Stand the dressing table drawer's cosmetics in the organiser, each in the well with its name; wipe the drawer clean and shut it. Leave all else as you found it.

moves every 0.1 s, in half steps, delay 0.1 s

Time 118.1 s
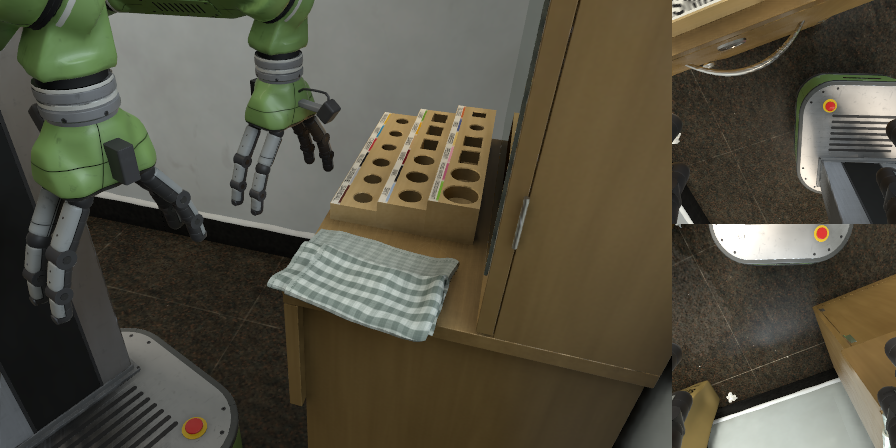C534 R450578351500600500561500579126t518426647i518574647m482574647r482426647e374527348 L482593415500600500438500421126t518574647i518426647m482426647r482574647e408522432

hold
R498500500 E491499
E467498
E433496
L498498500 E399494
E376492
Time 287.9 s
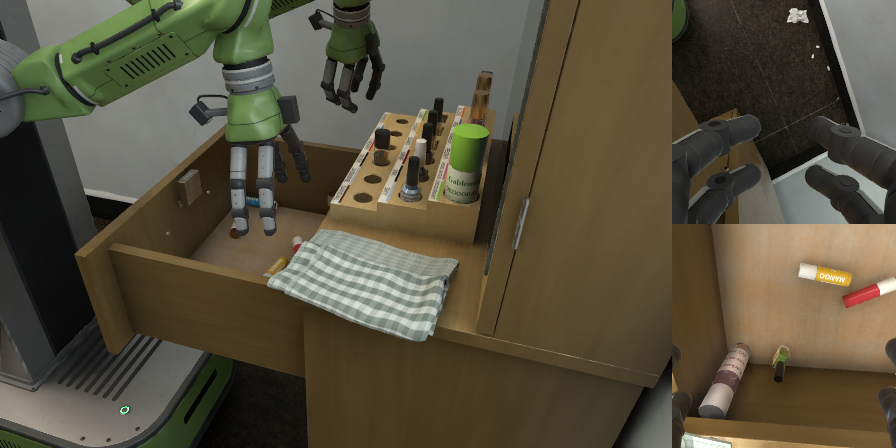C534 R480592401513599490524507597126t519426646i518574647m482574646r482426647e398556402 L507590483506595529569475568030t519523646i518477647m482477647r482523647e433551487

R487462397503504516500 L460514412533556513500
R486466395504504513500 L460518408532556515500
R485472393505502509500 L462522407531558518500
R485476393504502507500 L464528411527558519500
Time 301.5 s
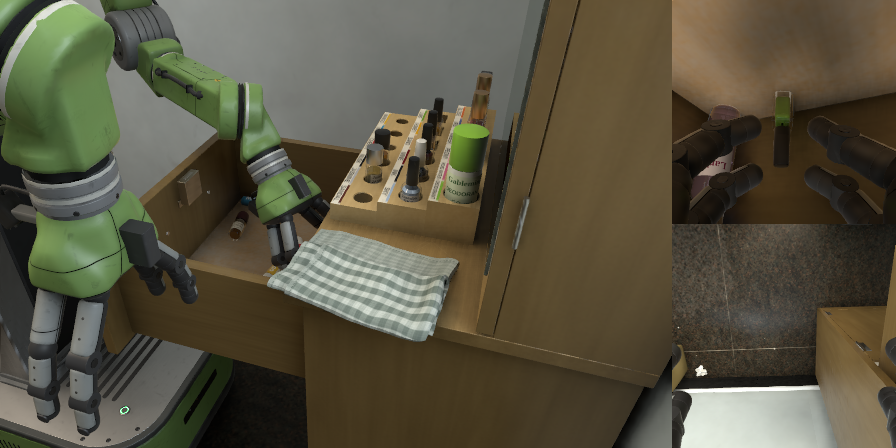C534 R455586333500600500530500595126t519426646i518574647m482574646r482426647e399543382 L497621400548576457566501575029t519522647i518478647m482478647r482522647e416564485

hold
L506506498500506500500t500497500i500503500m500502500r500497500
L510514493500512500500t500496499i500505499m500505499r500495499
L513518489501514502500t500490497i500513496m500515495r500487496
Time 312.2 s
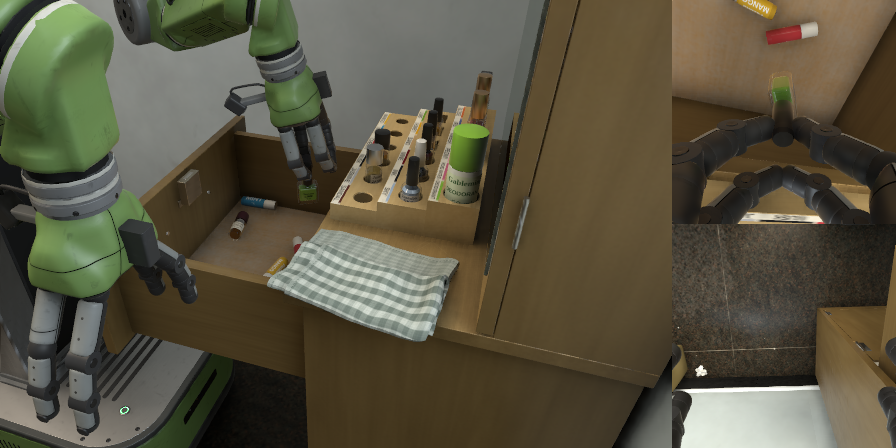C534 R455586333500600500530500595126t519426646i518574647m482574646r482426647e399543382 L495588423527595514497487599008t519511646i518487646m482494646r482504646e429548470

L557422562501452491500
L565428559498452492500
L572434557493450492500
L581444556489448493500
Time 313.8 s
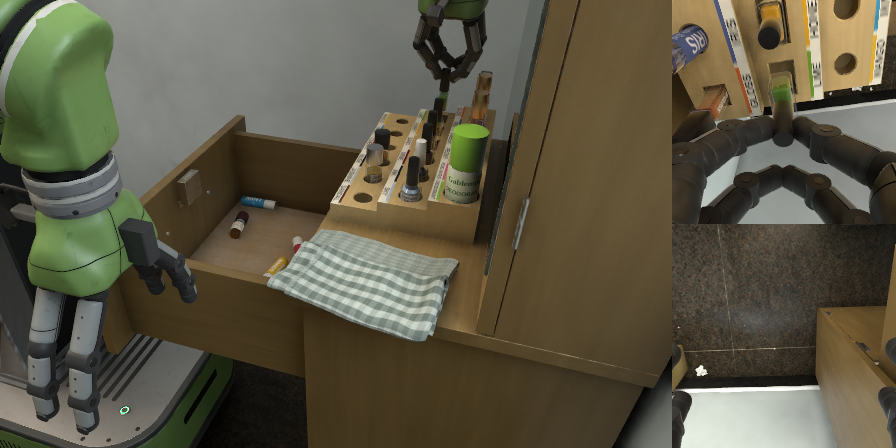C534 R455586333500600500530500595126t519426646i518574647m482574646r482426647e398543382 L544566455512597523412499547008t519511646i518487646m482494646r482504646e467521470

hold
L498502501
L498506501
L497508499
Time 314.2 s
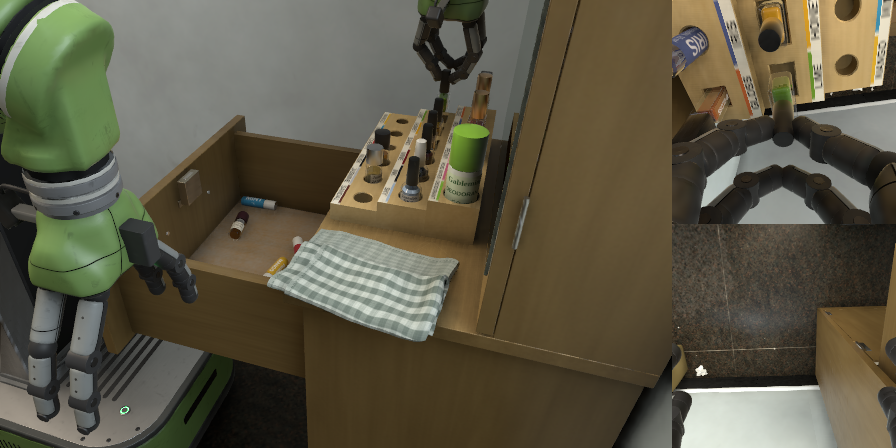C534 R455586333500600500530500595126t519426646i518574647m482574646r482426647e398543382 L544566455512597523412500547008t519511646i518487646m482494646r482504646e467521469

L498510501
L498510501
L498510501
L498510501
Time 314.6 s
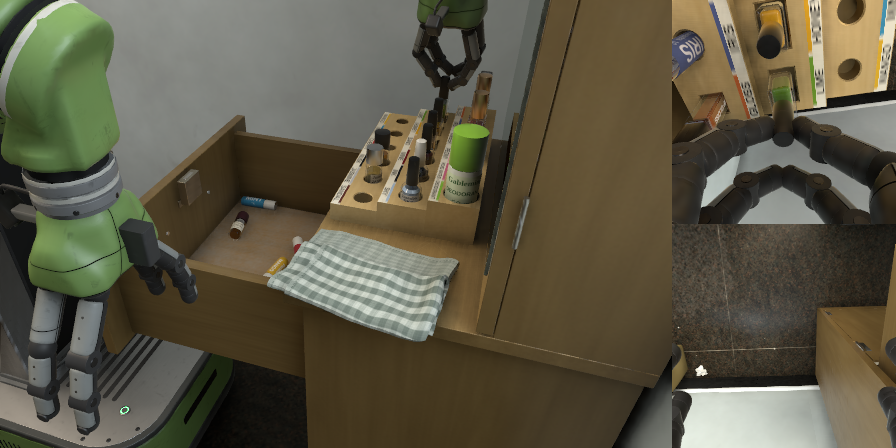C534 R455586333500600500530500595126t519426646i518574647m482574646r482426647e398543382 L544569455512597523412499547008t519511646i518487646m482494646r482504646e466522469

L496510501
L496510501
L498510501
L499510503
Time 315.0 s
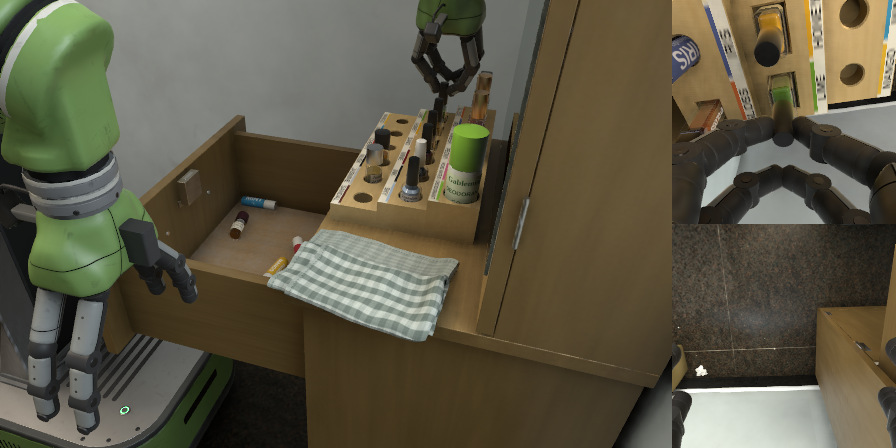C534 R455586333500600500530500595126t519426646i518574647m482574646r482426647e398543382 L544571454512597523412500547008t519511646i518487646m482494646r482504646e466524469

L499508503
hold
hold
L498500501t500484492i500523489m500523487r500477487
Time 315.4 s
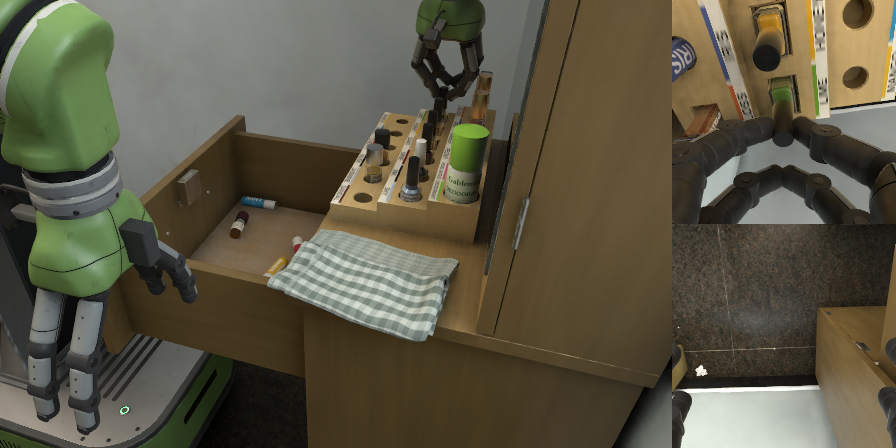C534 R455586333500600500530500595126t519426646i518574647m482574646r482426647e398543382 L544573455512597523412500547008t519511646i518487646m482494646r482504646e466524470

Lt500492497i500511496m500511495r500489495
Lt500501500i500500501m500500501r500500501
Lt500501500i500499500m500499500r500501500
Lt500502499i500499499m500499499r500501499
Lt500502500i500498499m500498499r500502499
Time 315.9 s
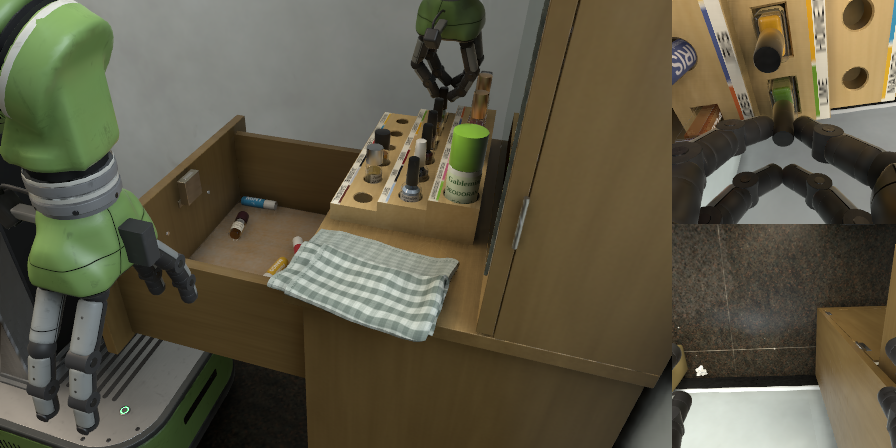C534 R455586333500600500530500595126t519426646i518574647m482574646r482426647e398543382 L544572454512597523412500547011t519513646i518486647m482493647r482506647e466524469

Lt500504500i500497500m500497500r500503500
Lt500506500i500493500m500490500r500511500
Lt500504500
Li500497500m500492500r500509500
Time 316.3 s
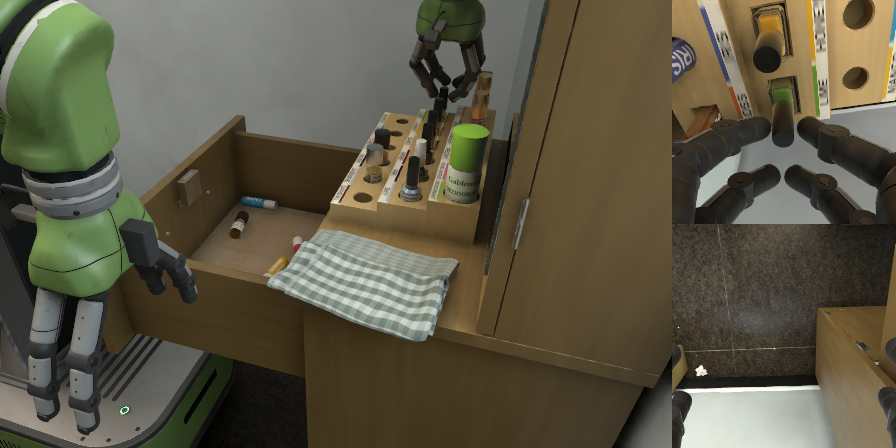C534 R455586333500600500530500595126t519426646i518574647m482574646r482426647e398543382 L544573454512597523412500547018t519517646i518482646m482489646r482510646e466524470

Li500501501
hold
hold
L492478496i500501500
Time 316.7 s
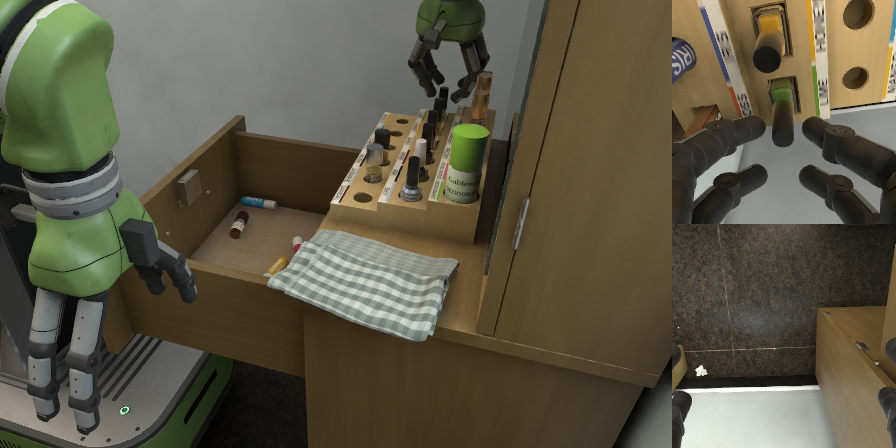C534 R455586333500600500530500595126t519426646i518574647m482574646r482426647e398543382 L544573454512597523412500547023t519519646i518480647m482481646r482519646e466524470

L480460490
L447460479
L415476470499498498500
L398498463
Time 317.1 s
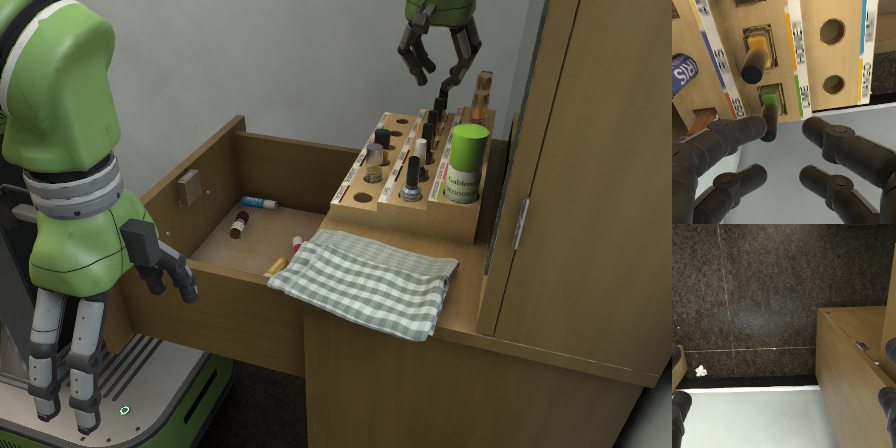C534 R455586333500600500530500595126t519426646i518574647m482574646r482426647e398543382 L537567451513597523412500547022t519519646i518481647m482481646r482519646e463523469

L396518463498498501500
L401538464497496503500
L405550465495496504500e435536508
L411560463495496504500e442538510
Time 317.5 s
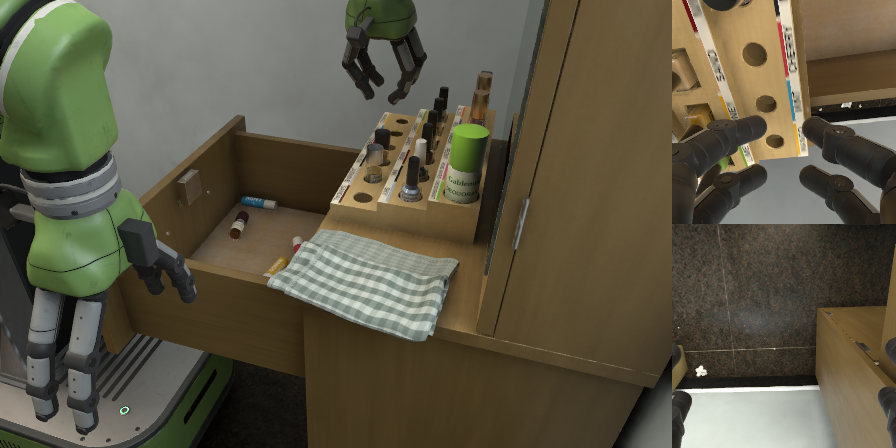C534 R455586333500600500530500595126t519426646i518574647m482574646r482426647e398543382 L516571443513597521411502546022t519519646i518481647m482481646r482519646e447529470

L415566462493498504500e449538510
L421572462491498505500
L425576461490498507500
L433578460488498508500
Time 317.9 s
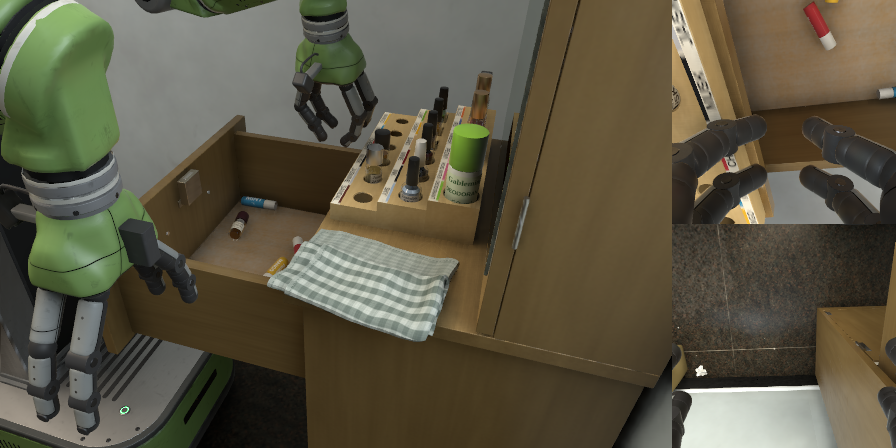C534 R455586333500600500530500595126t519426646i518574647m482574646r482426647e399543382 L499585435511598517410502544022t519519646i518481647m482481646r482519646e435537472

L439582458488498508500
L443586459488498508500
L446586456486498509500
L451588457485498507500
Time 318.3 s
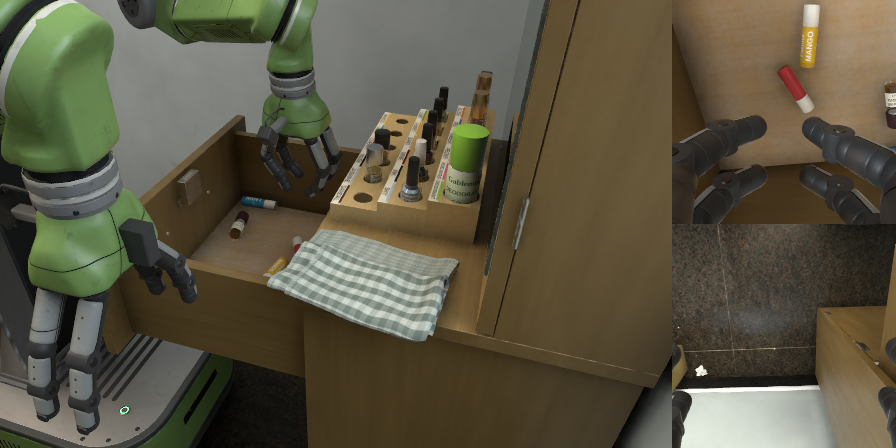C534 R455586333500600500530500595126t519426646i518574647m482574646r482426647e399543382 L487602426505599509410501543022t519519646i518481647m482481646r482519646e429543474

L453590456487500506500
L456586461489500506500
L462578466
L469560476494500502500
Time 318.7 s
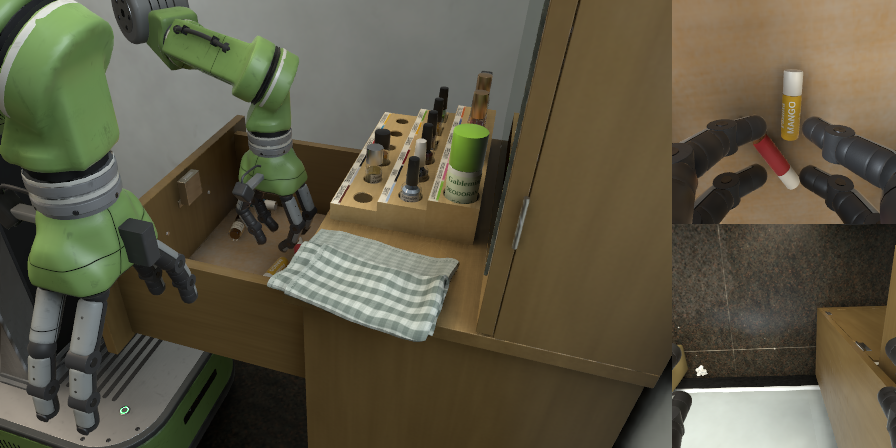C534 R455586333500600500530500595126t519426646i518574647m482574646r482426647e399543382 L477621417500600502409500542022t519519646i518481647m482481646r482519646e426549473

L481538487
L490518495
hold
hold
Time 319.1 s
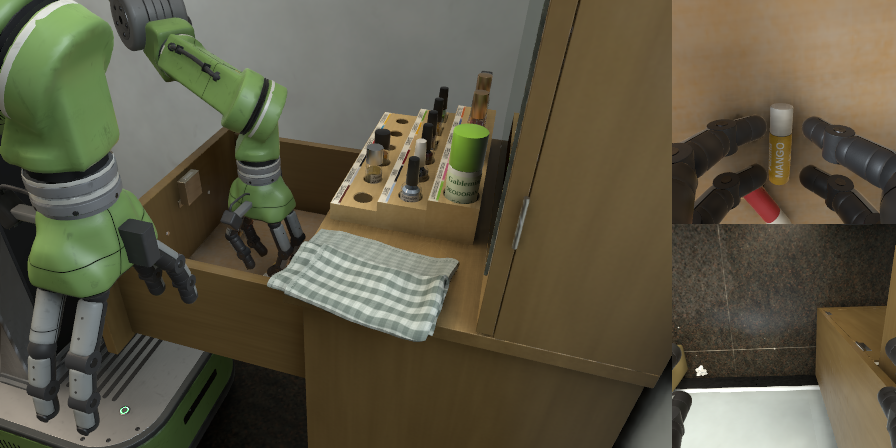C534 R455586333500600500530500595126t519426646i518574647m482574646r482426647e399543382 L474628414500600500409500542022t519519646i518481647m482481646r482519646e426552472

hold
L503508501
L502518499
L502524499
L501524502500502500500
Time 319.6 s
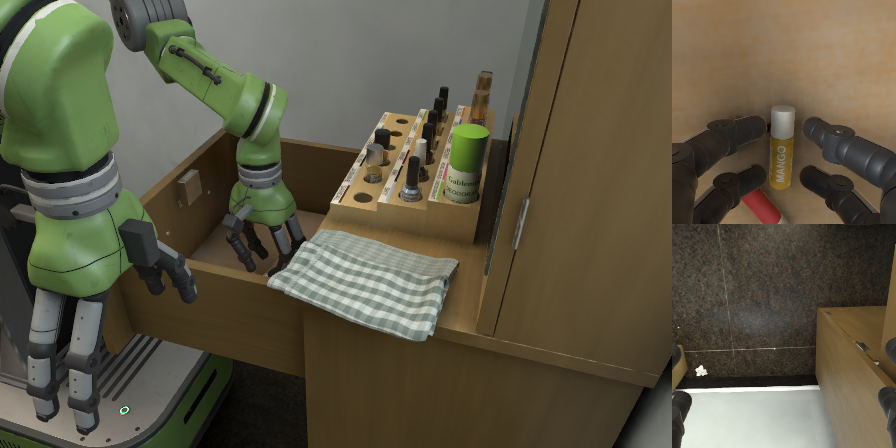C534 R455586333500600500530500595126t519426646i518574647m482574646r482426647e399543382 L474630413500600500409500542022t519519646i518481647m482481646r482519646e426552472

L501522502
L499520503
L498512501
hold
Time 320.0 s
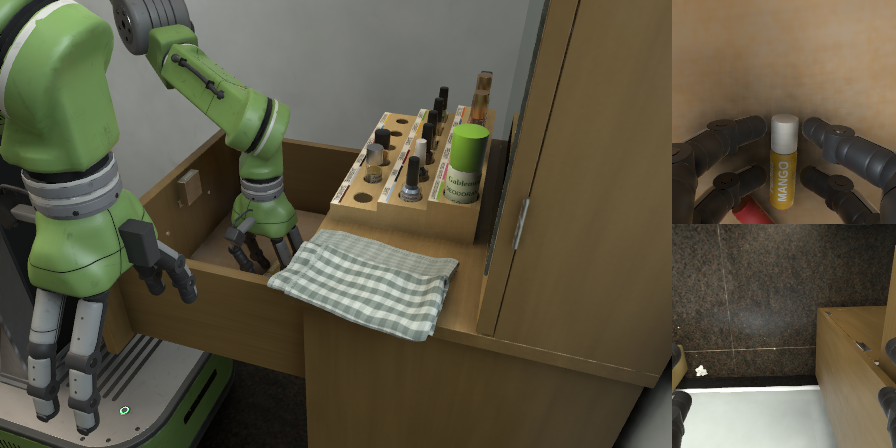C534 R455586333500600500530500595126t519426646i518574647m482574646r482426647e399543382 L474635413500600500410500543022t519519646i518481647m482481646r482519646e427553471

hold
hold
Lt500496500i500505500m500504500r500496500
hold
Lt500496500i500505500r500496500
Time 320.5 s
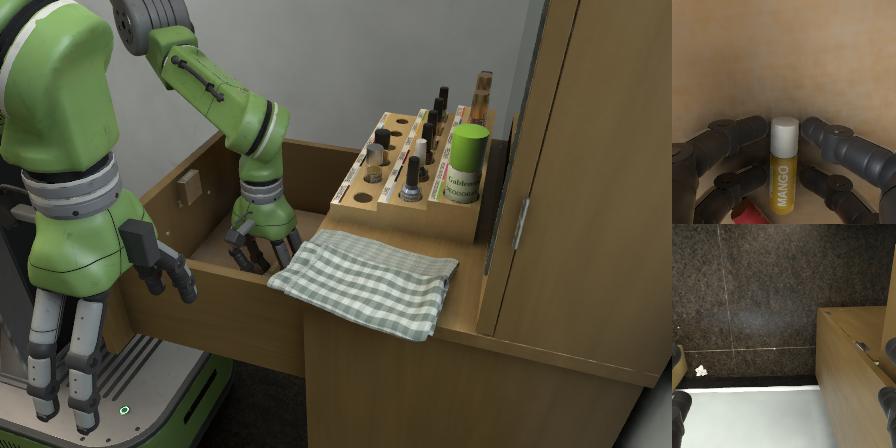C534 R455586333500600500530500595126t519426646i518574647m482574646r482426647e399543382 L474635413500600500410500543018t519517646i518483647m482483646r482517646e427553471

Lt500501500i500501500m500504500r500496500
Lt500499500i500503499m500502500r500498500
Lt500494498i500510496m500508497r500492497
Lt500489496i500516494m500514494r500486494
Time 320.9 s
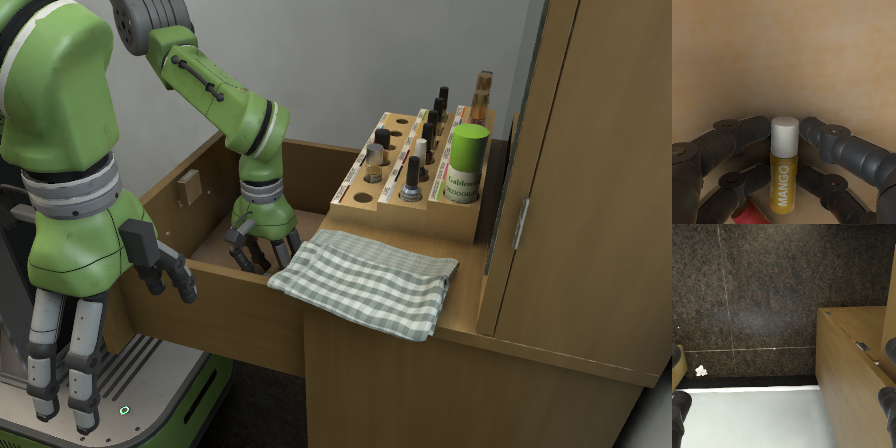C534 R455586333500600500530500595126t519426646i518574647m482574646r482426647e399543382 L474635413500600500410500543016t519516647i518484647m482484647r482516647e427553471

Lt500489495i500517493m500516493r500484493
hold
Li500515494
Lt500490496
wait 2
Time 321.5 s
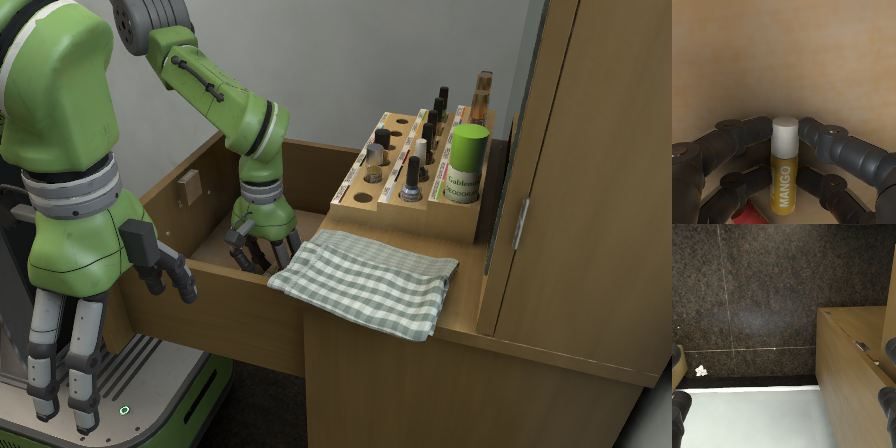C534 R455586333500600500530500595126t519426646i518574647m482574646r482426647e399543382 L474636413500600500410500543013t519515646i518486646m482486646r482515646e427553471

L506478506
L514456512496500499500
L525430519487498498500
Re502498499 L532412528479498498500e484498543
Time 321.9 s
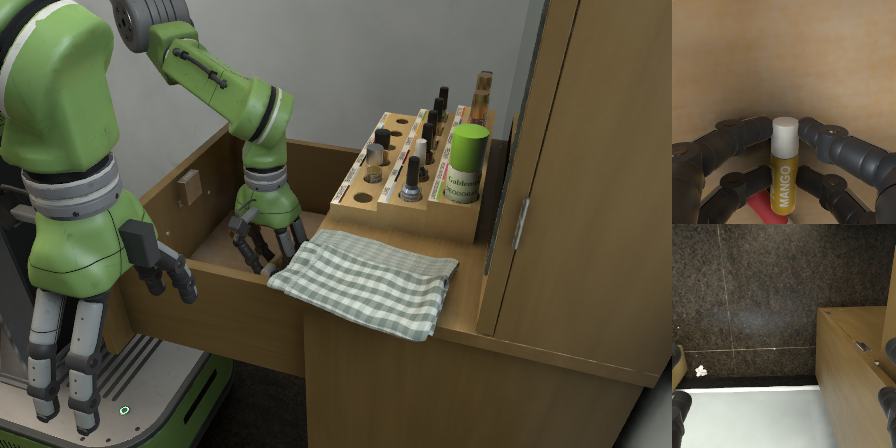C534 R455586332500600500530500595126t519426646i518574647m482574646r482426647e399543382 L476630415500600498410501543013t519515646i518486646m482486646r482515646e426553472

L537400530466494498500
L537398530457492497500
L538398528451486497500
L540400527448482500500
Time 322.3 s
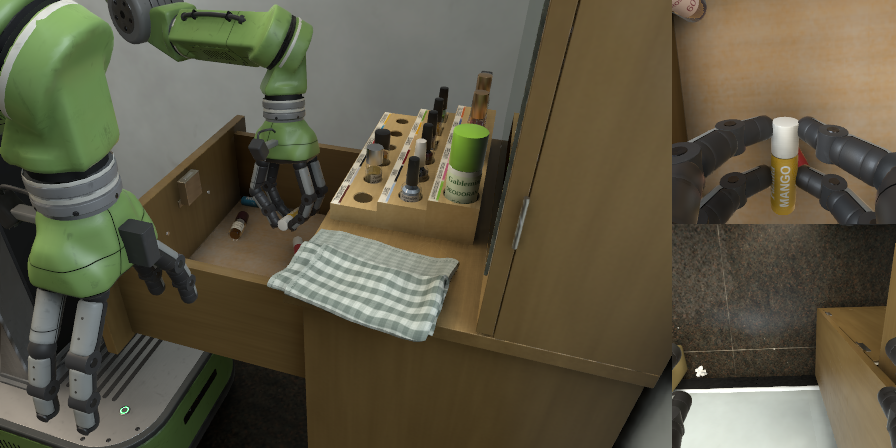C534 R455586333500600500530500595126t519426646i518574647m482574646r482426647e399543382 L484609420503596472408514536013t519515646i518486646m482486646r482515646e422552483

L547404529451478505500
L554410533456474507500
L565418538466470511500m500514495
L570426543471468513500
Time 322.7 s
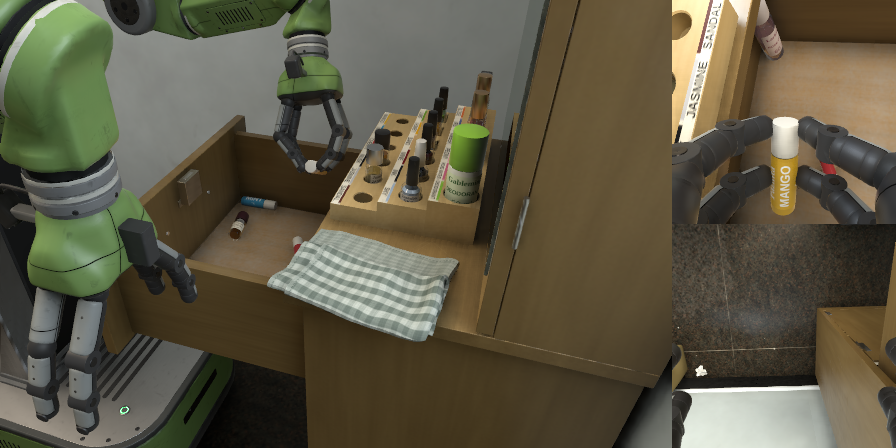C534 R455586333500600500530500595126t519426646i518574647m482574646r482426647e399543382 L494589425508582443403519514013t519515646i518486646m482486646r482515646e419550489

L575434546474466512500
L579442551474466510500
L581450556469464508500
L578456561461464504500
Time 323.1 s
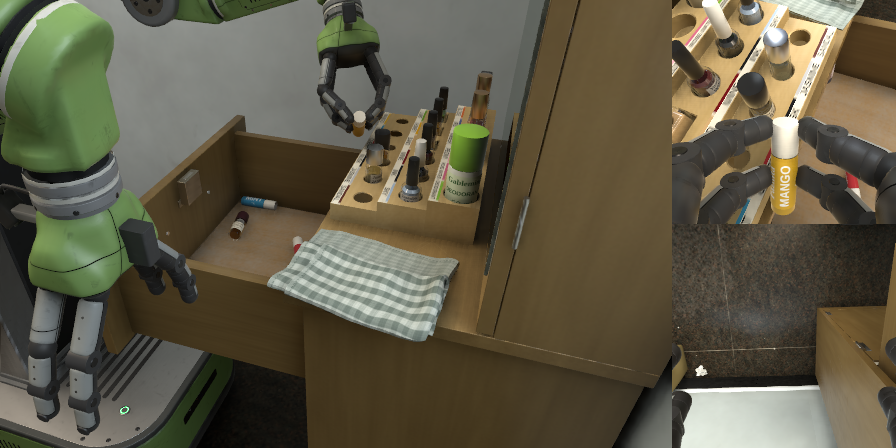C534 R455586333500600500530500595126t519426646i518574647m482574646r482426647e399543382 L511576434516571431401511488013t519515646i518486646m482486646r482515646e425546490

L570468562455466495500
L561478560446468488500
L547490556440474483500
L536502554440480481500
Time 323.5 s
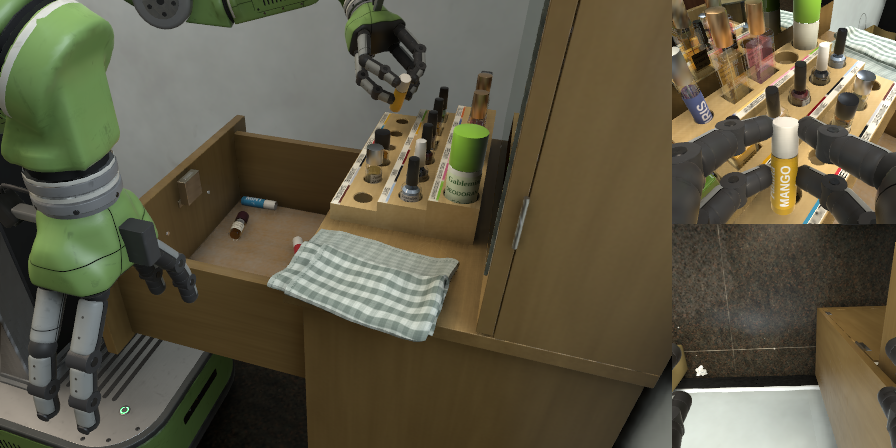C534 R455586333500600500530500595126t519426646i518574647m482574646r482426647e399543382 L526569446536543417407505463013t519515646i518486646m482486646r482515646e427549494

L518518549443486480500
L501530544450490480500
L488532529466494486500
L481528514482498491500
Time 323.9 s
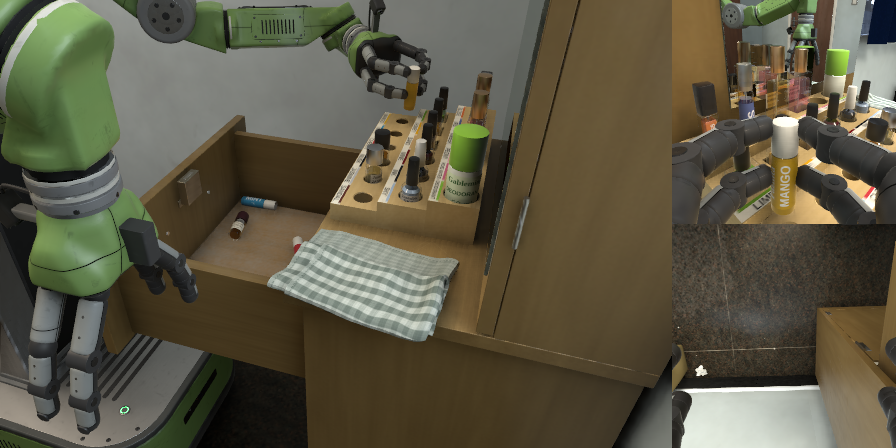C534 R455586333500600500530500595126t519426646i518574647m482574646r482426647e399543382 L529573456547503412412500453013t519515646i518486646m482486646r482515646e425556497

L483516505
hold
L497500499
hold
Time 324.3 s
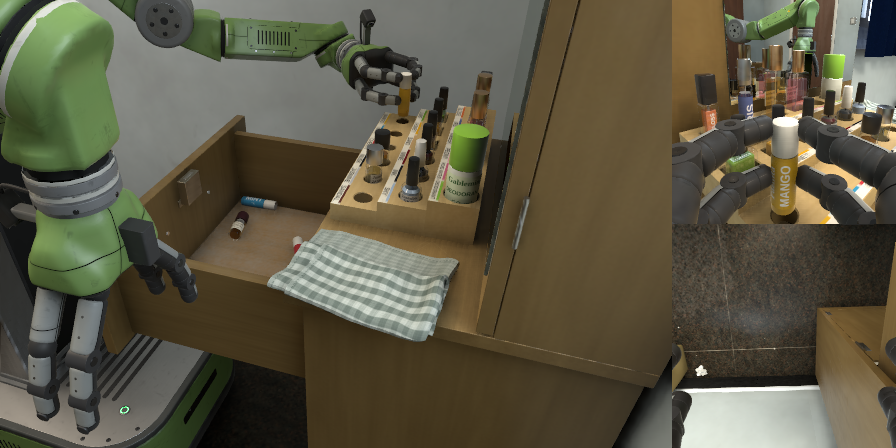C534 R455586333500600500530500595126t519426646i518574647m482574646r482426647e399543382 L527575457547500412412500453013t519515646i518486646m482486646r482515646e424557498

hold
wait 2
L497502499
L497508497
L497510497
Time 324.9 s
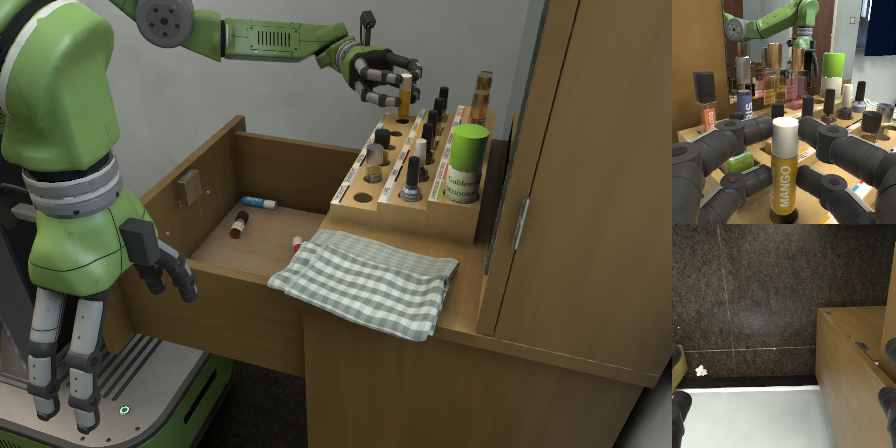C534 R455586333500600500530500595126t519426646i518574647m482574646r482426647e399543382 L527575457547500412412500453013t519515646i518486646m482486646r482515646e424558497

L497510499
L498510501
L498512501
L499510503
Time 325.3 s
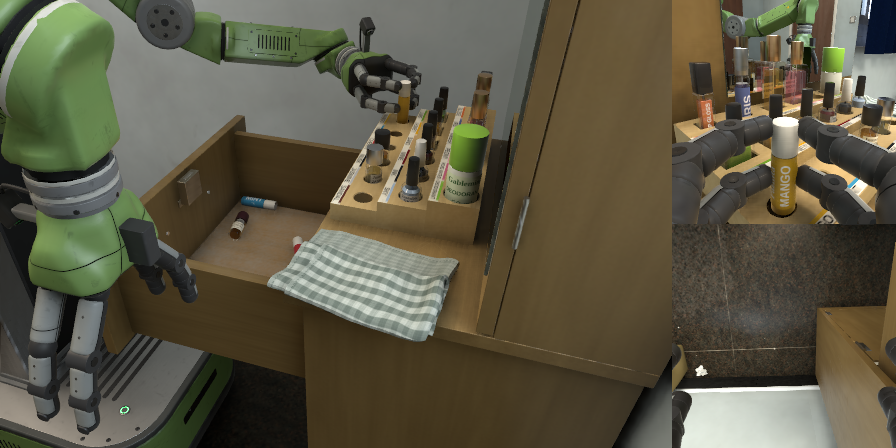C534 R455586333500600500530500595126t519426646i518574647m482574646r482426647e399543382 L527578456547500411411500453013t519515646i518486646m482486646r482515646e424558497

L498510501
L498510501
L498512501
L498510501
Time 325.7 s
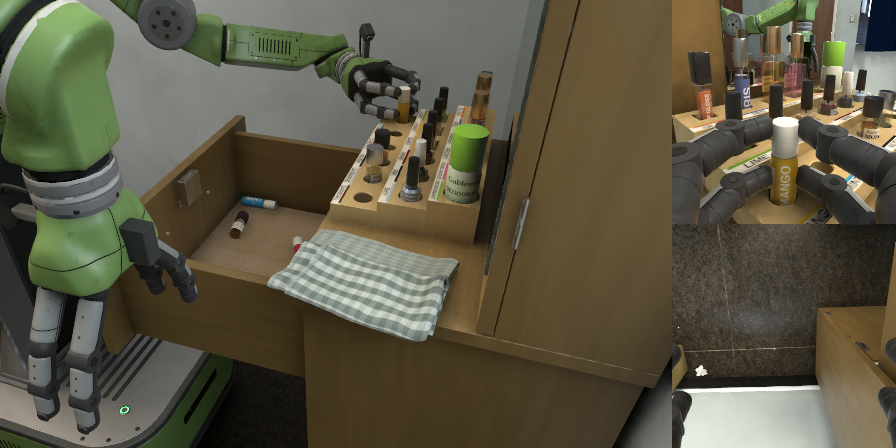C534 R455586333500600500530500595126t519426646i518574647m482574646r482426647e399543382 L527580456547500411411500453013t519515646i518486646m482486646r482515646e425558498

hold
L500500500
hold
hold
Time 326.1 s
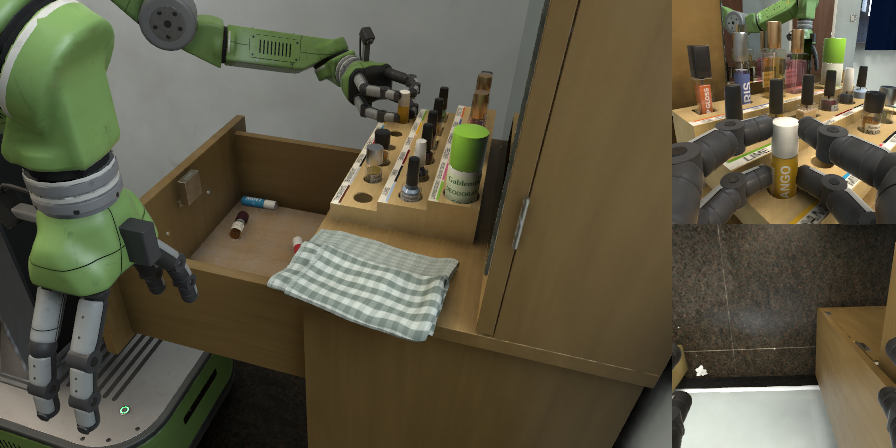C534 R455586333500600500530500595126t519426646i518574647m482574646r482426647e399543382 L527581456547500411411500453013t519515646i518486646m482486646r482515646e425559498

hold
Lt500494498i500509497m500507498r500491497
Lt500499500i500501500m500501500r500499500
Lt500501500i500499500m500499500r500501500
Lt500501500i500499500m500499500r500502500
Lt500502499i500498499m500498499
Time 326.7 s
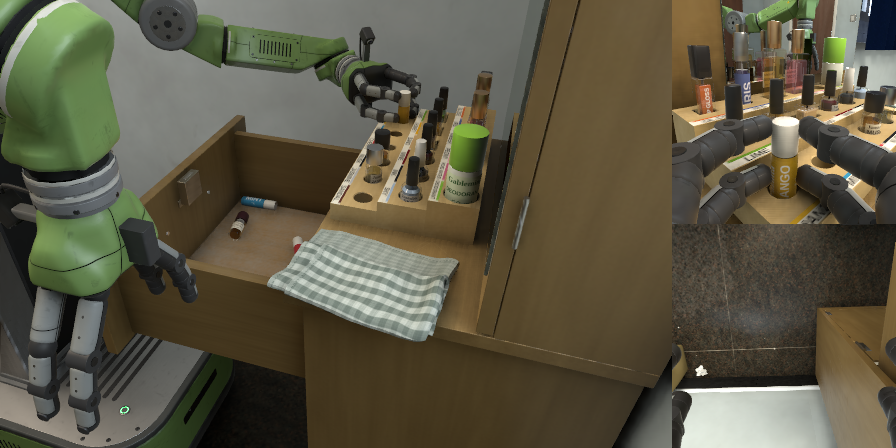C534 R455586333500600500530500595126t519426646i518574647m482574646r482426647e399543382 L527582456547500412412500453015t519516646i518485647m482485646r482516647e426559498

Lt500502500i500498500m500498500r500502500
Lt500502500i500498500m500498500
Li500497500m500498500r500502500
Lt500501500m500498500r500502500
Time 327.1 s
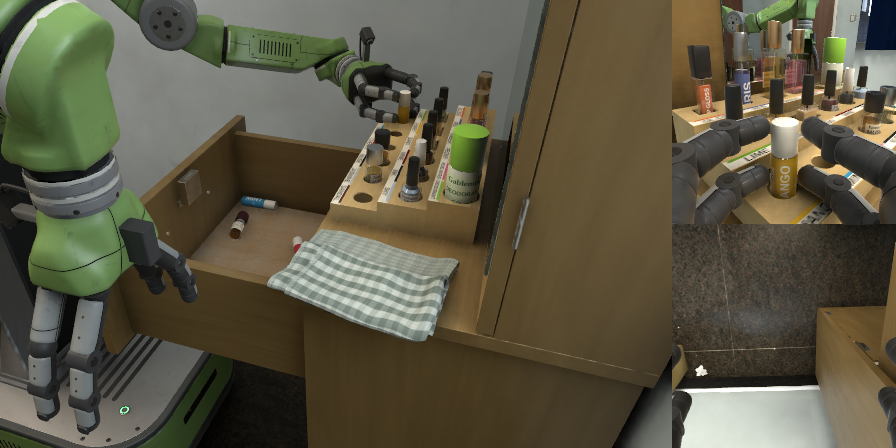C534 R455586333500600500530500595126t519426646i518574647m482574646r482426647e399543382 L527581456547500412412500453021t519519646i518482646m482482646r482519647e426559498

Lt500501500i500498500m500498500
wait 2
L491488519
L487476540504500499500t500501500
L501460556519502494500
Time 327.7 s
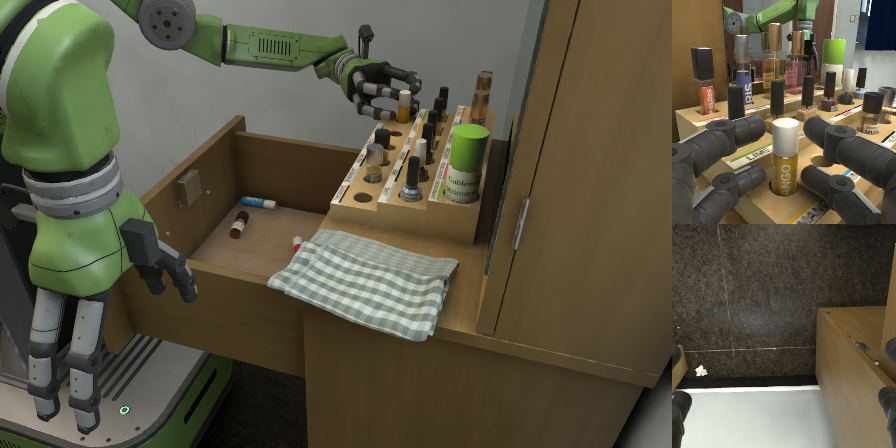C534 R455586333500600500530500595126t519426646i518574647m482574646r482426647e399543382 L526579460547501412412501453023t519520646i518480646m482480646r482520647e424558498

L517454560539504490500
L519452546554510485500
L510458524560516485500
L504462505562524485500
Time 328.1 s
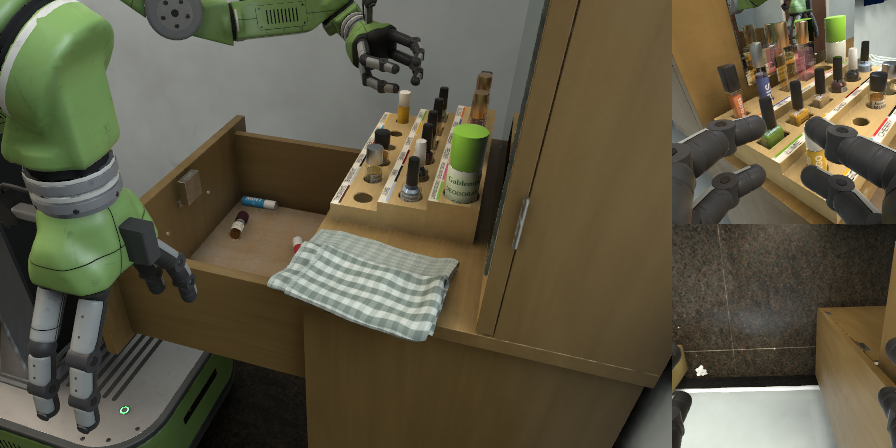C534 R455586333500600500530500595126t519426646i518574647m482574646r482426647e399543382 L529572469543522413410520461024t519520646i518480646m482480646r482520647e427555500

L499468496560530483500
L495472491556536484500
L492474488552540486500
L491478484548546487500
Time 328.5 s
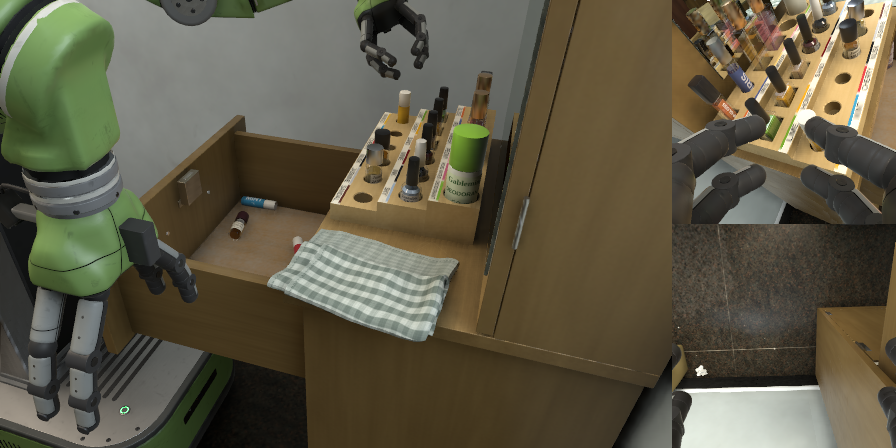C534 R455586333500600500530500595126t519426646i518574647m482574646r482426647e399543382 L528567468529553421409541494024t519520646i518480646m482480646r482520647e435549501

L488482481544550488500
L485486478541554489500
L480490475537558490500
L475498472533560492500
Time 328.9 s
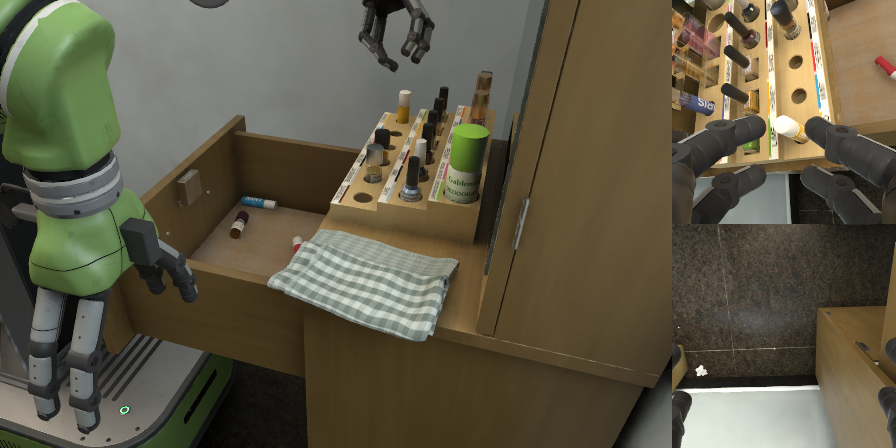C534 R455586333500600500530500595126t519426646i518574647m482574646r482426647e399543382 L525565465508574434419544539024t519520646i518480646m482480646r482520647e445541499

L470506470527562492500
L463516468522564491500
L455526464517566488500e503476470
L448536462514564485500
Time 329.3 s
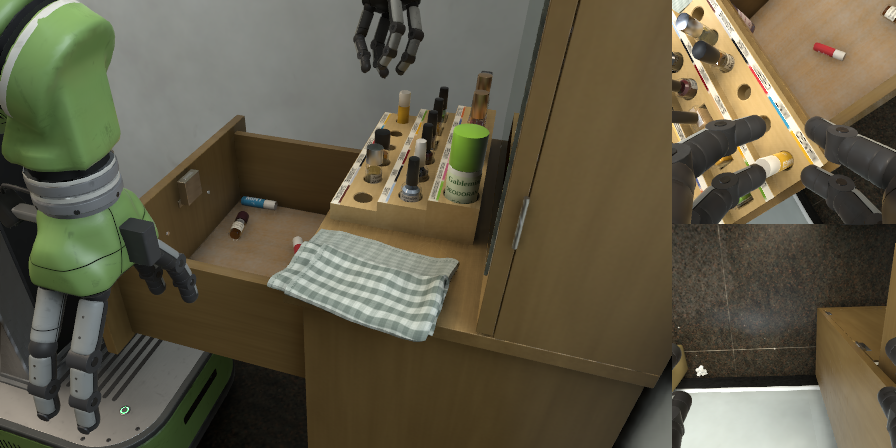C534 R455586333500600500530500595126t519426646i518574647m482574646r482426647e398543382 L518567459487586450449538578024t519520646i518480646m482480646r482520647e451534493

L442546462509564482500
L439556460506564479500
L442556462505564477500
L447558466505562475500
